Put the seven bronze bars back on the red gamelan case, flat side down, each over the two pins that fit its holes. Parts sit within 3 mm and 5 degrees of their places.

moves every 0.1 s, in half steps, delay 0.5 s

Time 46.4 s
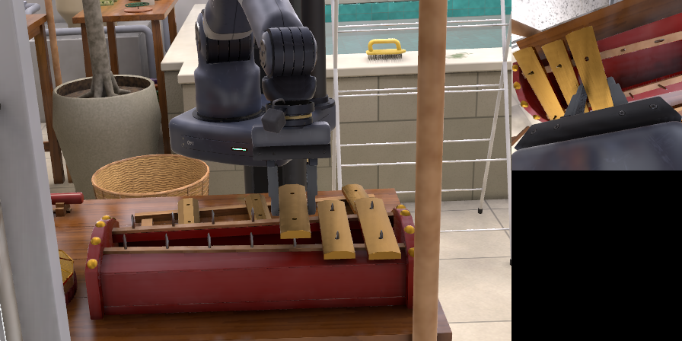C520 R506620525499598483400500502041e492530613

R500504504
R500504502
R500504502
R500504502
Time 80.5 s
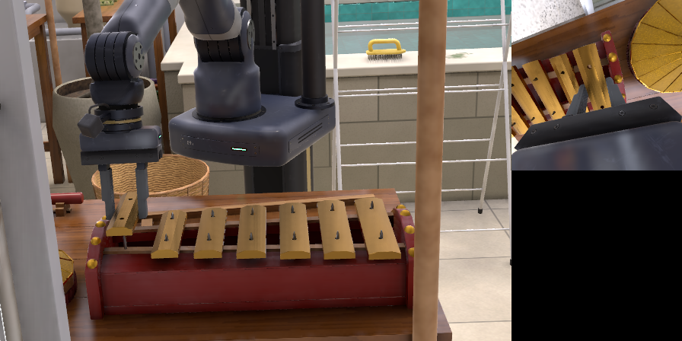C520 R444619527500599483400500502036e462530614

R500506504
R498506504
R498506504
R500506504
R500506504
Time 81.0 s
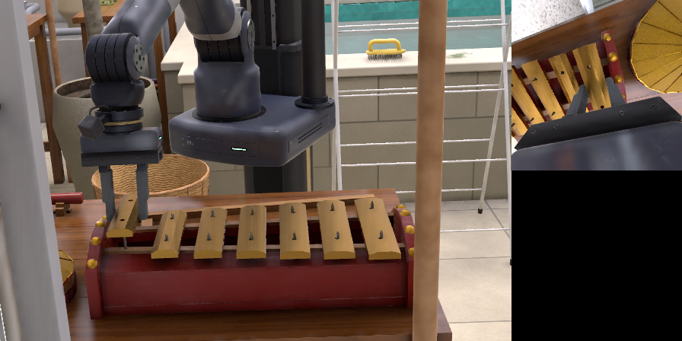C520 R444620527500599483400500502036e462530613

R500508502
R500506502
R500506502
R500506504
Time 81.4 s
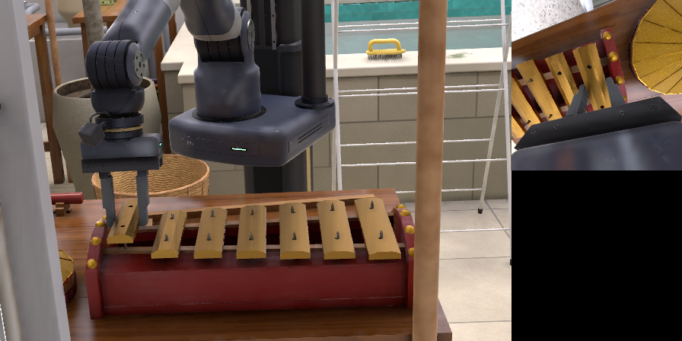C520 R444623527500599483400500502036e462531613

R500506504
R500504502
R500504502
R500506502500500500510
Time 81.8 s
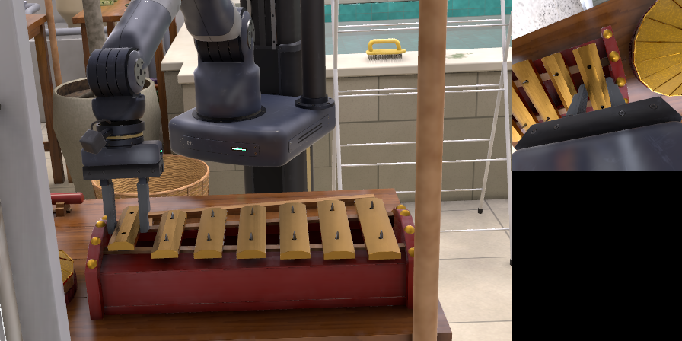C520 R444625527500599483400500502036e462532612

R500502502500500500507
hold
hold
hold
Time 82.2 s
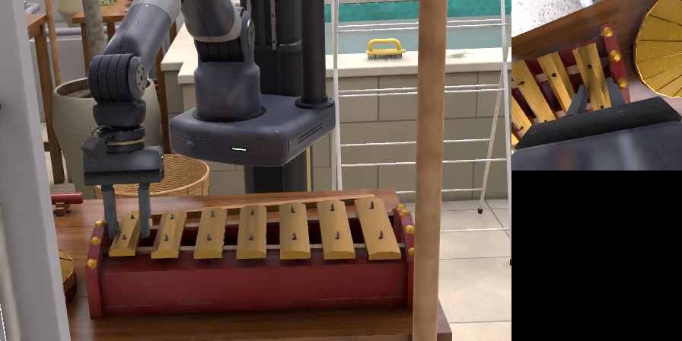C520 R444628527500599483400500502036e462533612

hold
R498496504
R498484504
R500468504
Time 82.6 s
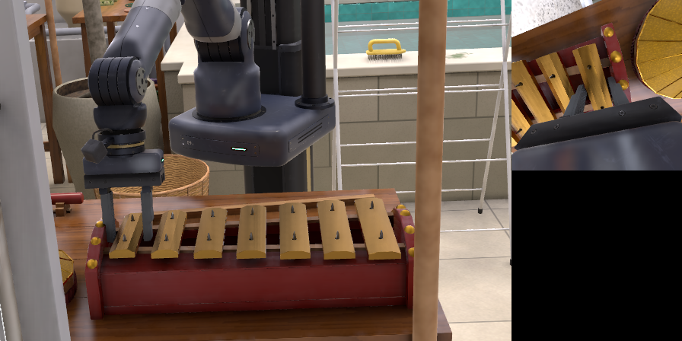C520 R444628527500599483400500502043e462533611

R500448504
R499434512500500500540
R499424536500500500540
R501420562500500500540
R501426582498500500540
R500442592500500500540
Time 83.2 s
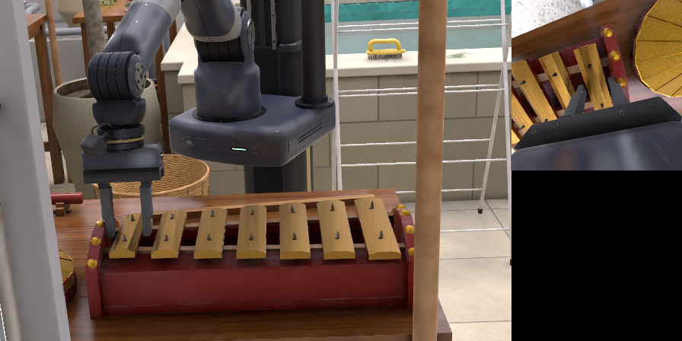C520 R444624527500599483400500502043e462531613

R498458586502500500536
R500470572
R501482556
R501488538
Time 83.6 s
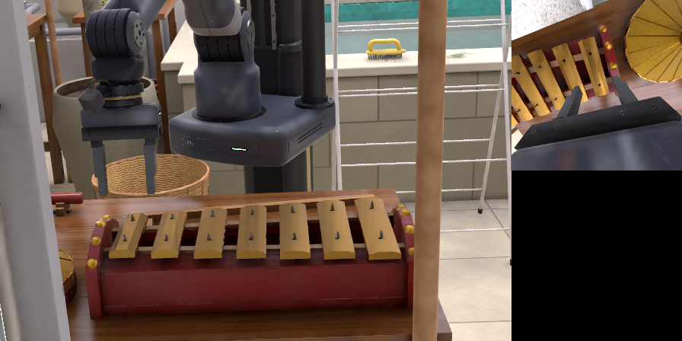C520 R445608537500598482400500502069e464516626

R498494518
hold
hold
R500498502
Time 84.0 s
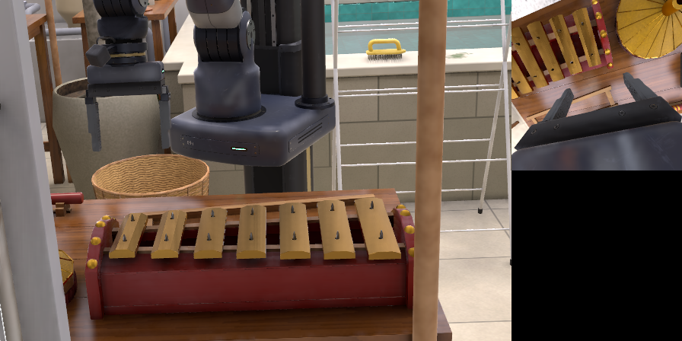C520 R445599554499598482400500502105e465506639

hold
hold
hold
hold
